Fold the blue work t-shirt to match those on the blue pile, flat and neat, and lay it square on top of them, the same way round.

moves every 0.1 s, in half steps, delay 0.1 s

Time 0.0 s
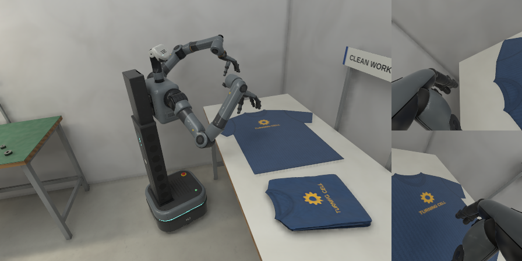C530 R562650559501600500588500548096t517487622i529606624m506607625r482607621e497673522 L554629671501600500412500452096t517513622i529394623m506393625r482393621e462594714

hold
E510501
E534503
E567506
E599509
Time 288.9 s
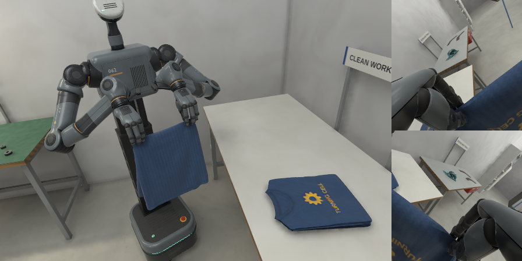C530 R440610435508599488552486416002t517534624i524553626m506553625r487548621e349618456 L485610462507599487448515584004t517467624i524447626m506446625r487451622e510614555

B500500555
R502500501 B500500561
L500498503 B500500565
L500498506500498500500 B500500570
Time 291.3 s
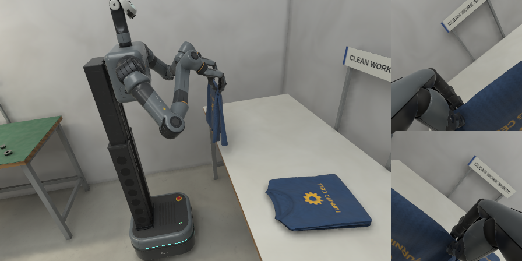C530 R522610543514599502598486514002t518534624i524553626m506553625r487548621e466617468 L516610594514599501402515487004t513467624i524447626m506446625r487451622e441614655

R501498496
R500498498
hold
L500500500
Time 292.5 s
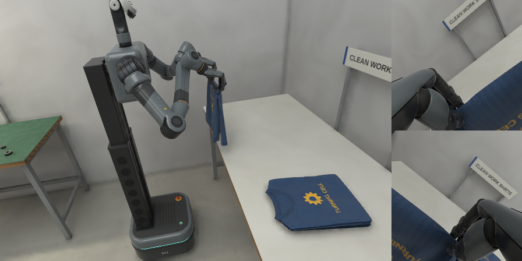C530 R522610543514599503598486514002t518534624i524553626m506553625r487548621e466618468 L515610594514599501402514486004t513467624i524447626m506446625r487451622e441614655

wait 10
R500512500 L500512500
R502526500 L500526500
R504532501500500502500 L502532500500500502500
R504534501 L504534501
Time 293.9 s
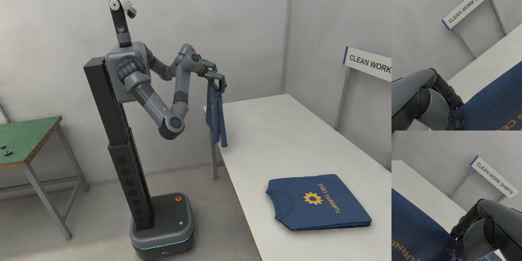C530 R523614543514599503598486514002t518534624i524553626m506553625r487547621e464618467 L515614595514599501402514486004t513467624i524447626m506446625r487451622e439614655

R506536501500500502500 L508536501500500502500
R510538501500500502500 L512538502500500502500
R518540503500500502500 L518540503499500504500
R526540504500500502500 L526540504
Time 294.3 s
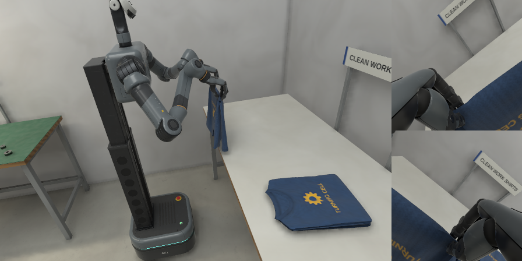C530 R525622543512599502598488514002t518534624i524553626m506553625r487547621e461620466 L518622595512599501402512486004t513467624i524447626m506446625r487451622e436616655

R532536505500500502500 L534536503
R538530505 L538530505
R544524506 L544524506
R549522507 L550522505
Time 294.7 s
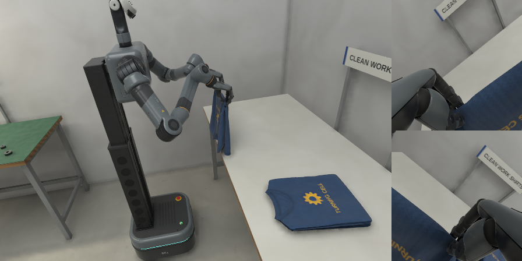C530 R532630544511599502598489514002t518534624i524553626m506553625r487547621e461620467 L525630596511599501402511486004t513467624i524447626m506446625r487451622e437617654

R551522507 L554522506e525492494
R553524508 L553524508500502500500
R551526507 L551526507
R549528507e518492513 L549528507
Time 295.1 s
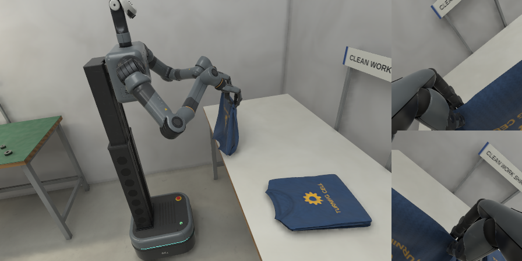C530 R544635546511599502598489514002t518534624i524553626m506553625r487547621e465619470 L537635597510599501401510487004t513467624i524447626m506446625r487451622e442615652

R548532507e518492513 L549530507501500496500
R549532507501500496500e516496516 L549532507
R548532507e514498518 L548532505
R546534507e514498518 L546534505498498498500
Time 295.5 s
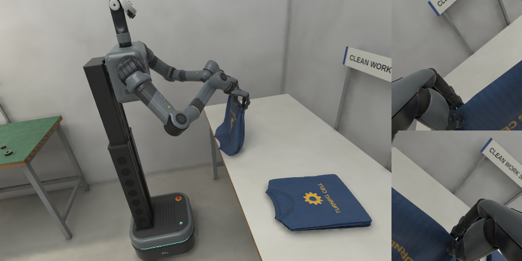C530 R555642547512599502598488514002t518534624i524553626m506553625r487547621e469618474 L549642599512599502402512487004t513467624i524447626m506446625r487451622e446615649

R546536507e513498520 L546536507499498496500
R544536506501500496500e511498520 L542536506501500496500
R540536506 L540538506
R538536505503500496500 L538538503501500496500
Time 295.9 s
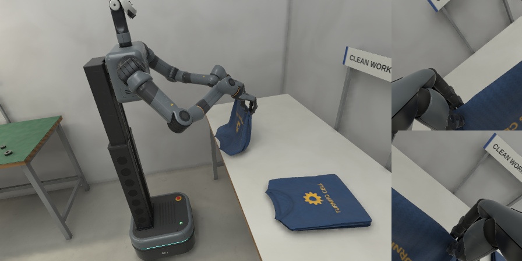C530 R565651549513599502598487514002t518534624i524553626m506553625r487547621e473617478 L559650600513599502402513487004t513467624i524447626m506446625r487451622e451615645

R538538505503500496500 L538536505
R535538507501500496500 L536536505499500496500
R534534505 L534536505
R532534505501500496500 L532536505501500496500
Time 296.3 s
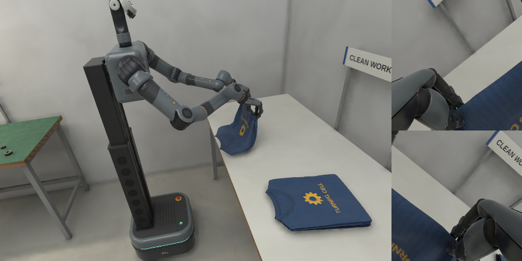C530 R574659550515599502598485514002t518534624i524553626m506553625r487547621e475617484 L567659601515599501402515487004t513467624i524447626m506446625r487451622e455615640

R530532504 L530532504
R528530504 L526530504
R526526504501500496500 L526526502500500498500
R524526503 L524526503
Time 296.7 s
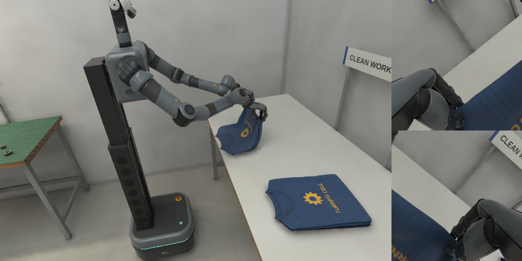C530 R580666551516599503598484514002t518534624i524553626m506553625r487547621e477616490 L574666602516599502402516487004t513467624i524447626m506446625r487451622e458614635

R520524503 L520524503500500498500
R518518503 L516518502
R510512501 L508512501
R502502500
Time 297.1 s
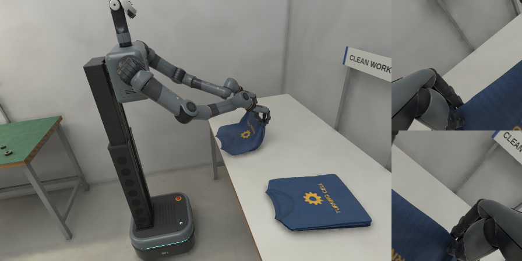C530 R585671551517599503598483514002t518534624i524553626m506553625r487547621e479615495 L578671603517599502402517487004t513467624i524447626m506446625r487451622e462613630

L500498500500500498500
hold
hold
hold
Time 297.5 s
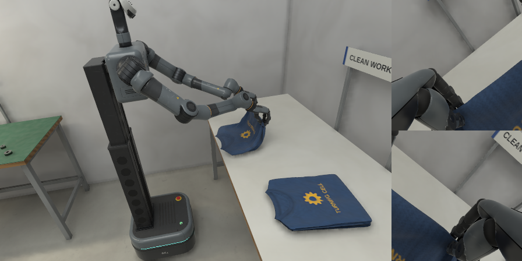C530 R585671551517598503597482514002t518534624i524553626m506553625r487547621e479615495 L578671603518598502402518487004t513467624i524447626m506446625r487451622e462613629

hold
hold
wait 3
Re503504494 Le501504506
R500498500 L500498500
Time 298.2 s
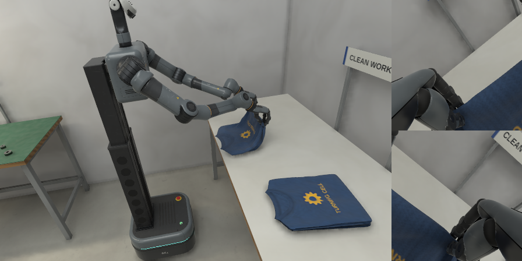C530 R585671551517598503597482514002t518534624i524553626m506553625r487547621e479615495 L578671603518598502402518487004t513467624i524447626m506446625r487451622e462614629

Re503514492 Le501512508
Re503520490 Le501518510
Re503524490 Le500522512
Re503522490 L500496500e501522510
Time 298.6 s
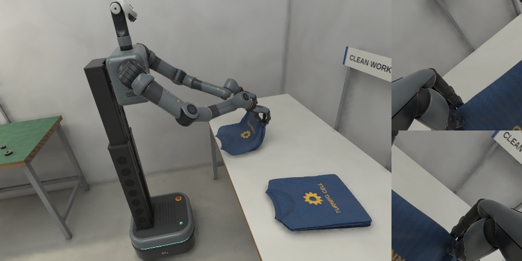C530 R585671551517598503597482514002t518534624i524553626m506553625r487547621e480618493 L578671603518598502402518487004t513467624i524447626m506446625r487451622e462616631

Re503526490 Le501526510
Re506528489 Le502528512
Re506530489 Le502530512
Re505532491 Le503530510
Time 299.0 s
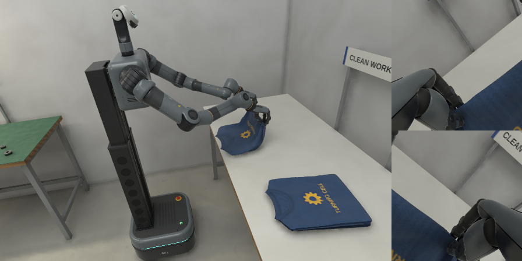C530 R585671551517598503597482514002t518534624i524553626m506553625r487547621e481624491 L578671603518598502402518487004t513467624i524447626m506446625r487451622e462622634

Re505532491 Le505530511
Re507532491 Le505530511
Re507532493 Le505530509
Re507530493 Le505530507
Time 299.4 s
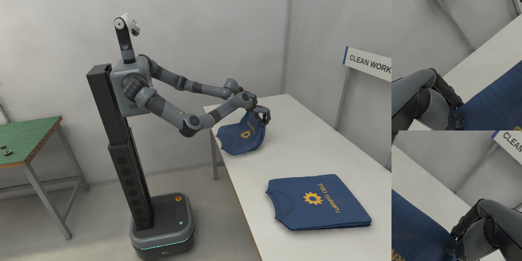C530 R585671551517598503597482514002t518534624i524553626m506553625r487547621e482631489 L578671603518598502402518487004t513467624i524447626m506446625r487451622e463629636

Re507530493 Le505528507
R500500498e507530495 Le505528507
Re507530495 L500500500e505528507
Re509528495 Le507528505
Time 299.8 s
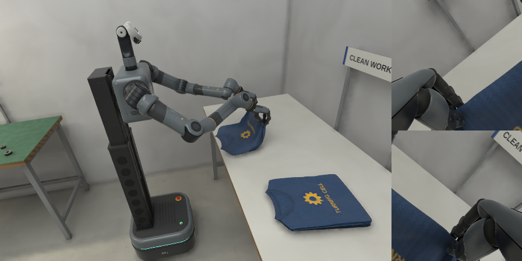C530 R585671551517598503597482514002t518534624i524553626m506553625r487547621e484638488 L578671603518598502402518487004t513467624i524447626m506446625r487451622e464635638

R500500500e508528497 Le507528505
Re508528497 Le507528505
Re508526497 Le507526505
Re506522499 Le506520503
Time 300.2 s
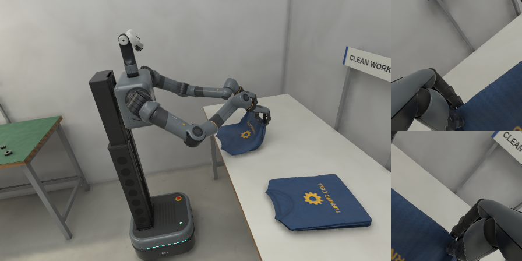C530 R585671551517598503597482514002t518534624i524553626m506553625r487547621e485644487 L578671603518598502402518487004t513467624i524447626m506446625r487451622e465642639

Re506516501 L500500500e506516503
Re504512499 Le504512503
R500502500
Re502508500 Le502508500
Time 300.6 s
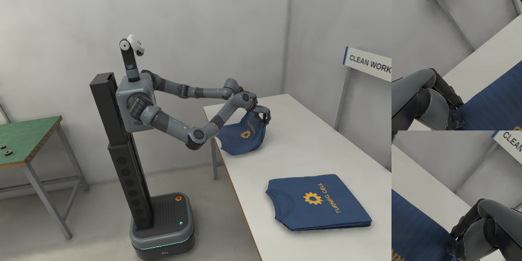C530 R585671551517598503597482514002t518534624i524553626m506553625r487547621e487648487 L578671603518598502402518487004t513467624i524447626m506446625r487451622e466646640

hold
hold
hold
hold
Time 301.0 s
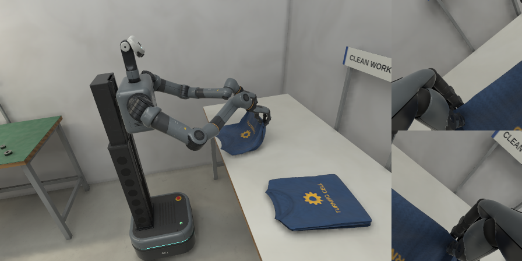C530 R585671551517598503597482514002t518534624i524553626m506553625r487547621e487649487 L578671603518598502402518487004t513467624i524447626m506446625r487451622e467646640

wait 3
R498500500
L500500500
R504506501500500498500 L506506501
R512514502 L512514502500498498500
R518520503500500498500 L516522502501498496500
